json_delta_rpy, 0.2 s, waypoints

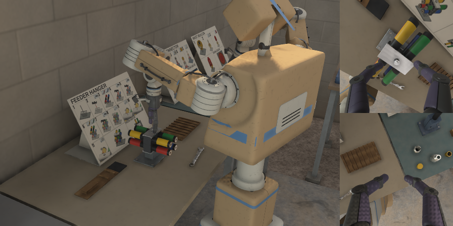R 388 -367 243, 34 -6 -94, -17 -99 0, 34, tips 0 -26 146, 0 25 146. L 413 119 151, 1 0 -100, 84 -55 1, 67, tips 0 47 146, 0 -37 147. Base. Camera -615 1138 894, 61 -67 -43, -72 -69 4

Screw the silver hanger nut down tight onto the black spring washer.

{"right": {"position": {"x": 0.0, "y": 0.2, "z": 0.1}, "grip": 0.26, "thumb": {"thumb_x": 0.0, "thumb_y": 0.3, "thumb_z": 0.0}, "index": {"index_x": 0.0, "index_y": -1.4, "index_z": -0.1}}, "left": {"position": {"x": 0.8, "y": 0.1, "z": -4.2}, "rotation": {"roll": 0.2, "pitch": 0.4, "yaw": -0.3}, "grip": 0.29, "thumb": {"thumb_x": 0.0, "thumb_y": -15.9, "thumb_z": 0.0}, "index": {"index_x": 0.0, "index_y": 19.6, "index_z": 0.1}}, "base": {"forward": 0.0, "left": -0.1, "turn_left": 0.0}}
